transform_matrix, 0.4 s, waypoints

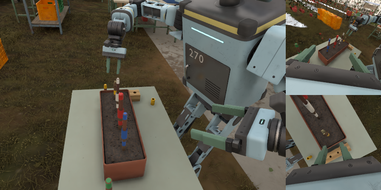R 407 -292 238, 21 31 -93, 83 -55 0, 41. L 397 305 420, 36 -87 -34, -92 -38 1, 110. Base. Camera 701 493 706, -43 -69 -59, -88 47 9
right matrix: 0.514 0.833 0.207 0.407 0.771 -0.554 0.314 -0.292 0.376 -0.002 -0.926 0.238; gripper: 0.041
left matrix: 0.141 -0.924 0.357 0.397 -0.315 -0.383 -0.868 0.305 0.939 0.010 -0.345 0.420; gripper: 0.110
base: 0.000 0.000 0.000

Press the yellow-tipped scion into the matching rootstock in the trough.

right matrix: 0.377 0.916 0.137 0.421 0.851 -0.401 0.339 -0.376 0.365 -0.011 -0.931 0.164
left matrix: 0.142 -0.924 0.356 0.397 -0.315 -0.383 -0.868 0.305 0.938 0.011 -0.345 0.419
